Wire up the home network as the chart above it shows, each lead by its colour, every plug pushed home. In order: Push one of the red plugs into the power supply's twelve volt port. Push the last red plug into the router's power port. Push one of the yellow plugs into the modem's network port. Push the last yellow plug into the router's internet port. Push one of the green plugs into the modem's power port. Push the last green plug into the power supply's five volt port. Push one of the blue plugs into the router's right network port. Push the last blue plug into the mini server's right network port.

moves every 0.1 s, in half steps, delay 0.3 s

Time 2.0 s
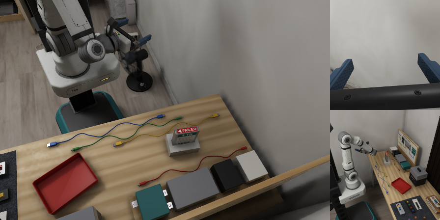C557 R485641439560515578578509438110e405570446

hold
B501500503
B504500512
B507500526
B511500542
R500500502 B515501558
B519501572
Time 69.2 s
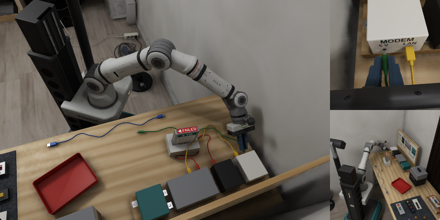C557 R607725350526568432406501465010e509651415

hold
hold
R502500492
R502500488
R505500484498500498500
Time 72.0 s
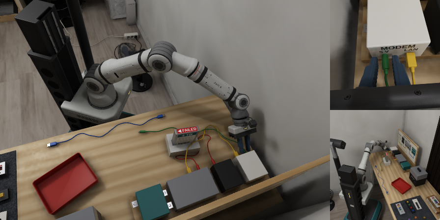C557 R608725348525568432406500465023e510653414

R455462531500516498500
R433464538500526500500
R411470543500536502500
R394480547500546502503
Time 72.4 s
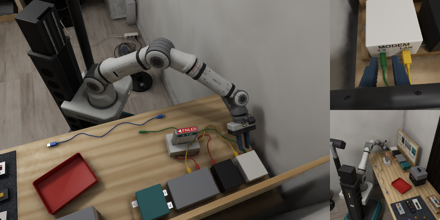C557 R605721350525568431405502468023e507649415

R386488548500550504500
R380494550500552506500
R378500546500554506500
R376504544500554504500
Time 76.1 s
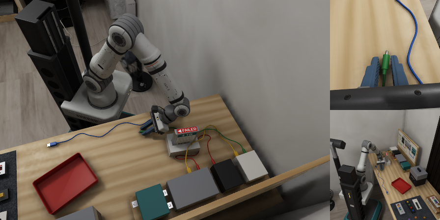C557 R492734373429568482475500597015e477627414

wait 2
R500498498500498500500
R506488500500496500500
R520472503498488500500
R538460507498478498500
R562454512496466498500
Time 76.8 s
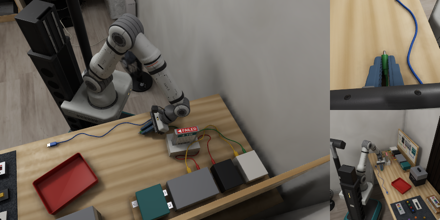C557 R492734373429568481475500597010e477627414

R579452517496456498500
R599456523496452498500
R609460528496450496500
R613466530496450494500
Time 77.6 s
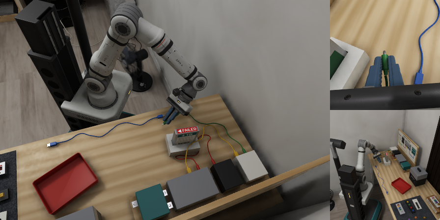C557 R521719380450569447431505572010e476625427

R617486482496446498500
R607494458498448500500
R598502437498452502500
R583512415496454504500
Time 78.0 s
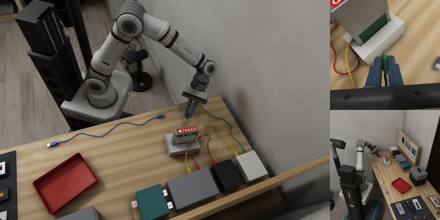C557 R546714383475569432410509542010e480626432

R569520402496456506500
R555528396498456506500
R545534397500458506500
R535536409500460506500
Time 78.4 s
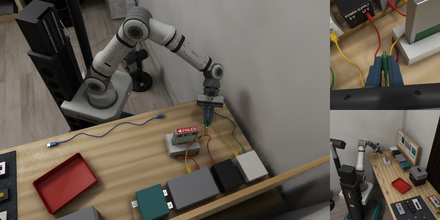C557 R566714372499567426401508509010e486630428

R524534427502464506500
R514528450502474504500
R507520468502482502500
R502510486
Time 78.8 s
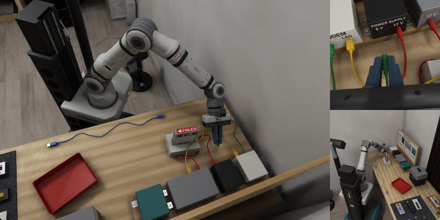C557 R577720352517567428402503479010e490634419

hold
hold
R500502496
R500504490
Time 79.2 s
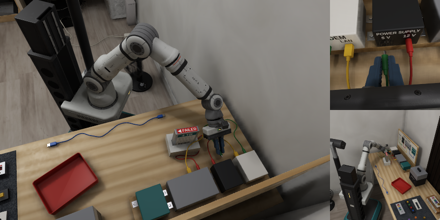C557 R579724345526569432406501465010e491635414

R500506486
R499504484
R501504484
R503502484
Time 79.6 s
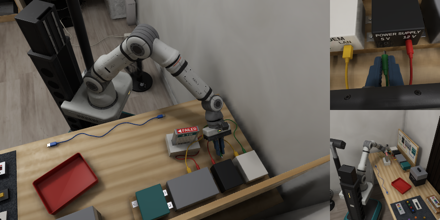C557 R579725344526569432406501465010e491636414

R504502486
R504498488
R504498490
hold
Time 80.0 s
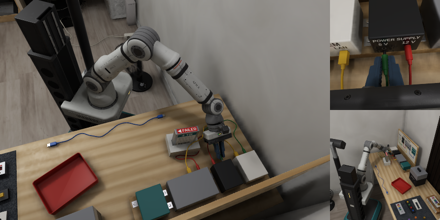C557 R579726340526569432406501465010e492637412

R502500494
R500500494498500500500
hold
R500502496
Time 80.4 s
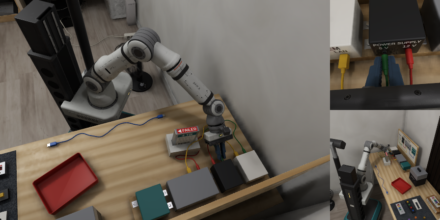C557 R580726339526569432406501465010e492637411

hold
R502502492
R504502486498502500500
R505502482
R505502480
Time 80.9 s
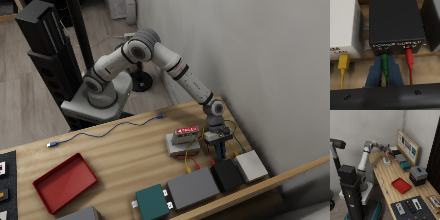C557 R580726339526569432406501465010e492637411

R505500476496500498500
R505500476
hold
hold
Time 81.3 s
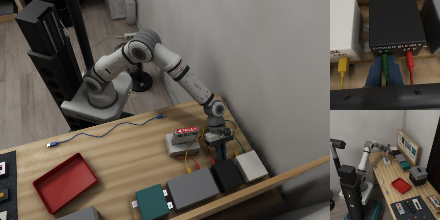C557 R581726338525568432406500466010e493638410

R503502484
R502502490498500500500
R500502496
R500502500500500500500
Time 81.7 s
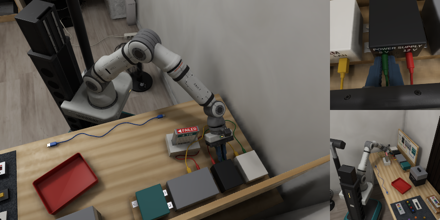C557 R581726338526569432406500465010e493638410

R500502502
hold
hold
R500502500500500502513
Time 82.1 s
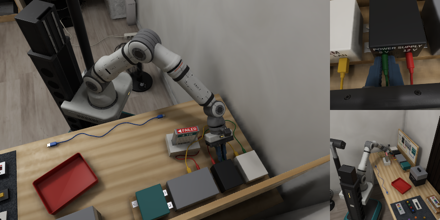C557 R581726338526568432406500465010e493638410

hold
R500500500502500500500
hold
hold
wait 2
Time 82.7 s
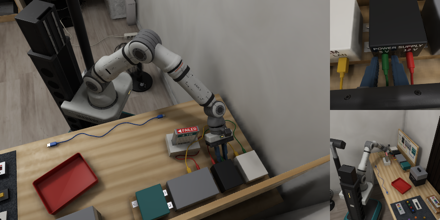C557 R581726338525569432406500465023e493638410

hold
R498494502
R498486508498500502500
R497476522496498504500
R497468540492492508500
R492460562490482510500
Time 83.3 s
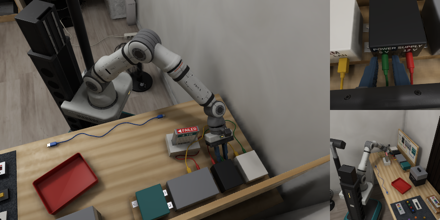C557 R581725338525569432406500465023e493638410

R485456580488472510500
R473464591490462508500
R459474595494452506503
R439484588500444504500
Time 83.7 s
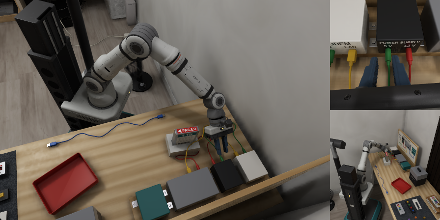C557 R580719345526567430409494460023e489634415

R423492580502440504500
R408500569504440504500
R396506561506442506500
R386510552508442508500
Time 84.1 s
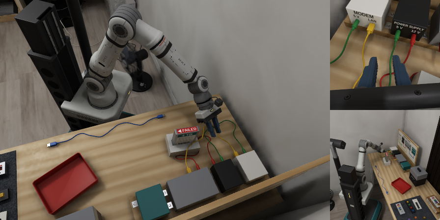C557 R572713364545564438427488433026e472623424

R382512548508444510500
R380514544508444512500
R379516542508446514500
R379520540507446518500
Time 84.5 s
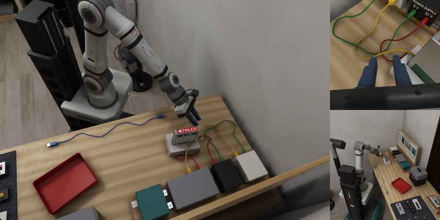C557 R551714377563568464461488409026e448616430

R383522538507448522500
R399524533507454522500
R419524525507460522500
R445520516507470516500
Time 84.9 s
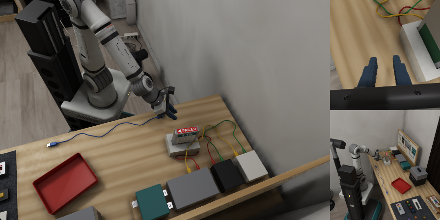C557 R527717387565576493500490400026e432615438

R470516509508482512500
R488508502504492506500
hold
hold
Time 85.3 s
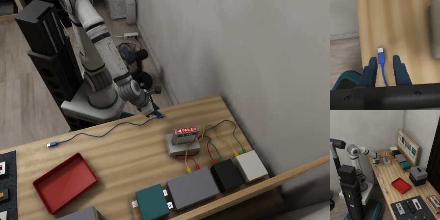C557 R510721393553584514530497405026e431616441

R500500500
R500502500
R502506502
R506514502
R512526504
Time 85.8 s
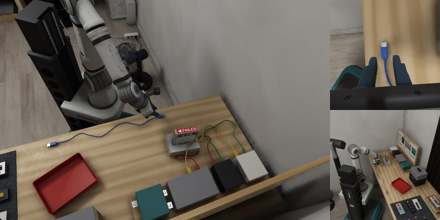C557 R508722393550585517533500406026e432615439

R516534507
R518540509
R516540509
R514534506
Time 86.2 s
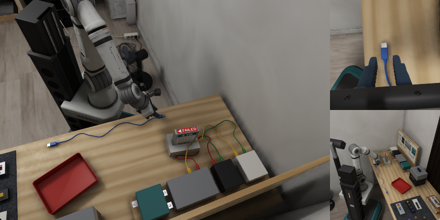C557 R509725394550585517533500406026e434615437

R510526504
R506518502
R504512500
hold
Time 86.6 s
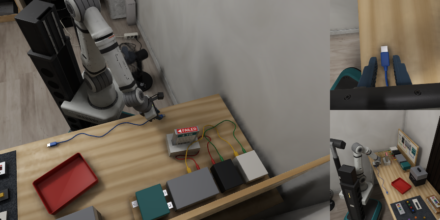C557 R512733395550585517533500406026e439616431

hold
R502502500500500500474
hold
hold
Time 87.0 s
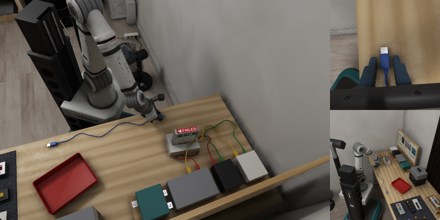C557 R513736395550585517533500406026e441616429

hold
hold
hold
hold
hold
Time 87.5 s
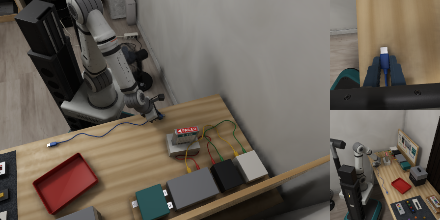C557 R513736396550585517533499406014e441616429

R502494498500502500500
R502484494500504498500
R505466484500512492500
R505452470500522486500
R508444448499536480500
R508442428497546478500
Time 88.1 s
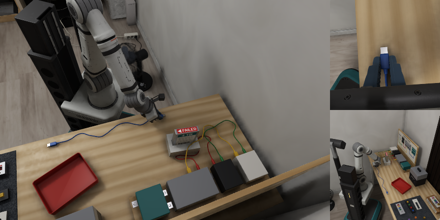C557 R514734395551585516532499405013e440616430

R505448412495552478500
R497456400493556482500
R488468392492560486500
R482474389494562488500
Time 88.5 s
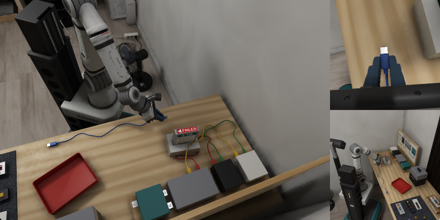C557 R515724385563577503509496400013e434615436

R476484387496562492500
R474492383498562496500
R478502383502562500500
R486508385506562502500
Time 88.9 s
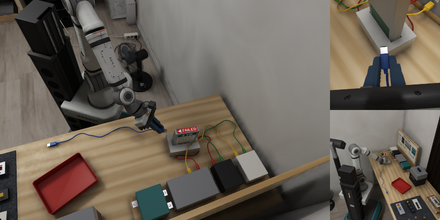C557 R513716364566569472467493406013e433615438

R499516396512562504500
R513524406516558507500
R524530429520550509500
R530534451522542509500
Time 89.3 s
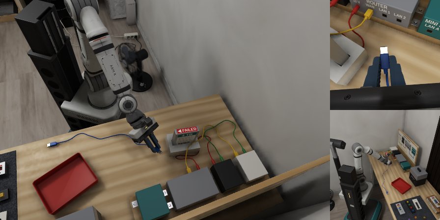C557 R508716340549569447430495429013e439616429

R527528473518530507500
R520520487512518502500
R510510494506508500500
hold
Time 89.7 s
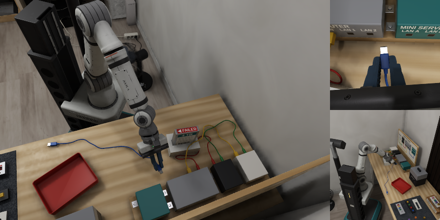C557 R512722325525579443409499458014e452619415

hold
hold
hold
hold
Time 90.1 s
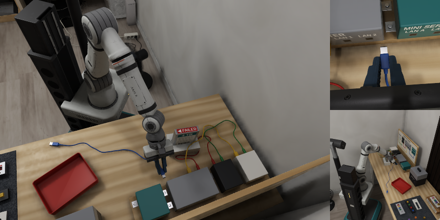C557 R515725323519582446406500466014e456621411

R504500500
R508502500502500502500
R514504498
R518504499504500502500
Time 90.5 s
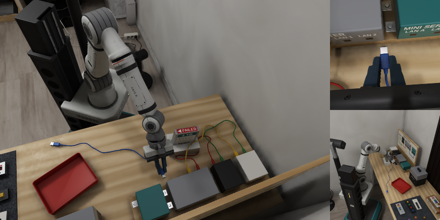C557 R515725323519582446406500466014e456621411

R520504499504502500500
R520504497504502500500
R520504497504500500500
R518502495504500502500
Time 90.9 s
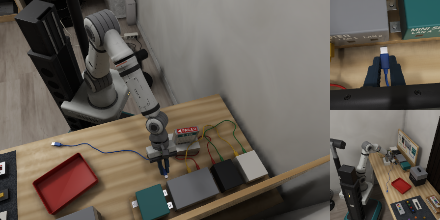C557 R518726323518583448406499466014e458622410

R512500492
R508500490
R504500488
R504500488
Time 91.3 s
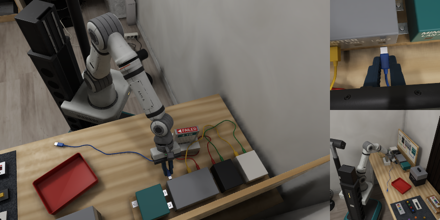C557 R522726322517585450406499467014e461623408

R502500490
R502500492
hold
hold
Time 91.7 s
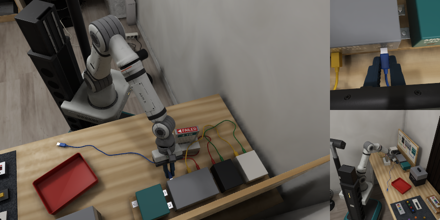C557 R523726320517585450406499467014e462624406

hold
hold
R502502494
R502502490
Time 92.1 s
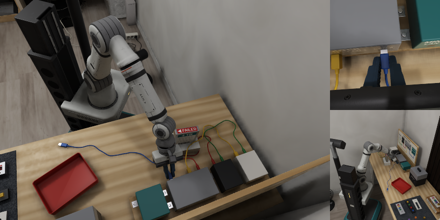C557 R523726319517585450406499467013e462624405

R504500488498500498500
R505500484
R507500482496500498500
R507498480494500498500
R507498482494500498500
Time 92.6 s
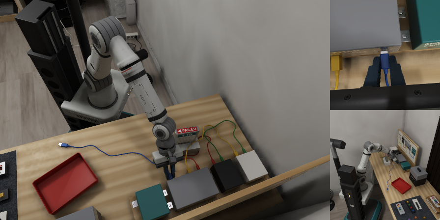C557 R523726318517585450406499467013e463624405

R509498478
hold
hold
R507498484496500498500
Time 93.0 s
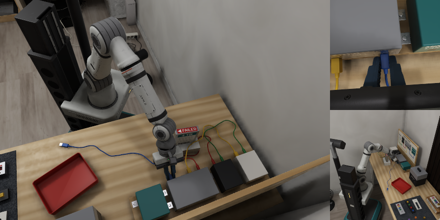C557 R524726318517585450406499467013e463625404

R504500490498500498500
R500500496498500498500
R498502502500500500500
hold
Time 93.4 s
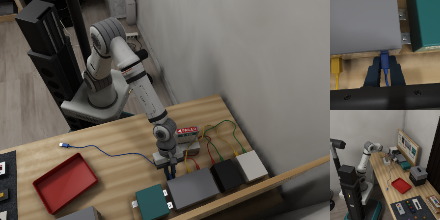C557 R524726318517585450406499467013e463625404

hold
R498502502500500500512
R500500502
hold
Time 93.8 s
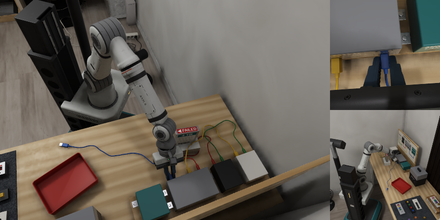C557 R524726318517585450406499467013e463625405

hold
R500500500
hold
hold
